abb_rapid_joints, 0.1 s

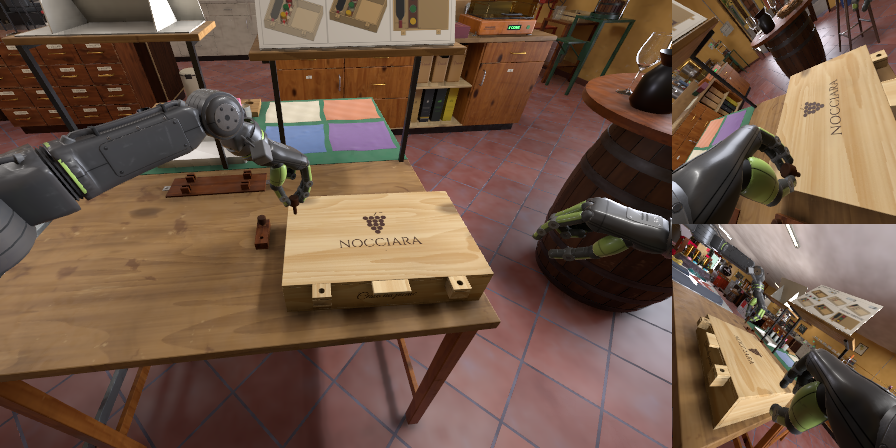R joints -45 75 48 98 -37 53 109, 420 -414 176, 39 41 -83, 58 59 56, 14, tips 15 26 124, 15 67 126, 6 43 74, -10 40 66, -21 39 60. L joints 96 23 -92 71 103 -56 -12, 595 28 178, 0 0 -100, -54 84 0, 13, tips 15 -32 124, 24 -60 125, 6 -60 125, -10 -43 56, -22 -42 51. Torso joints 368. Base. Head -6 42. Camera 105 -11 543, 74 -8 -67, -10 -99 0
T_ROB_R: MoveAbsJ [-45.2,74.9,47.7,98.3,-36.5,52.6,109.4], vmax, fine, tool0;
T_ROB_R: g_MoveTo 14.0;
T_ROB_R: Set_thumb [15.1,26.0,124.3];
T_ROB_R: Set_index [15.0,66.6,125.8];
T_ROB_R: Set_middle [6.2,43.4,74.1];
T_ROB_R: Set_ring [-10.0,40.0,65.9];
T_ROB_R: Set_little [-21.4,39.4,59.5];
T_ROB_L: MoveAbsJ [96.3,23.4,-91.6,70.6,102.6,-56.3,-12.4], vmax, fine, tool0;
T_ROB_L: g_MoveTo 12.8;
T_ROB_L: Set_thumb [14.9,-32.3,124.0];
T_ROB_L: Set_index [23.5,-60.4,124.6];
T_ROB_L: Set_middle [5.9,-59.8,125.3];
T_ROB_L: Set_ring [-9.9,-42.8,55.5];
T_ROB_L: Set_little [-22.1,-42.0,50.9];
Set_torso [367.9];
Set_base [0.0,0.0,0.0];
Set_head [-5.9,42.1];

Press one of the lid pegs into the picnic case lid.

T_ROB_R: g_MoveTo 14.6;
T_ROB_R: Set_thumb [14.8,25.8,124.4];
T_ROB_R: Set_index [14.7,67.0,125.8];
T_ROB_R: Set_middle [6.1,43.4,73.9];
T_ROB_R: Set_ring [-10.0,40.0,65.8];
T_ROB_R: Set_little [-21.2,39.5,59.5];
T_ROB_L: MoveAbsJ [97.0,21.3,-91.9,73.5,100.5,-55.6,-7.3], vmax, fine, tool0;
T_ROB_L: g_MoveTo 0.0;
T_ROB_L: Set_thumb [14.8,-51.9,117.0];
T_ROB_L: Set_index [22.0,-51.8,121.8];
T_ROB_L: Set_middle [5.6,-48.0,119.5];
T_ROB_L: Set_ring [-10.0,-42.6,55.6];
T_ROB_L: Set_little [-21.6,-41.5,51.0];
Set_base [-0.1,-0.1,0.0];
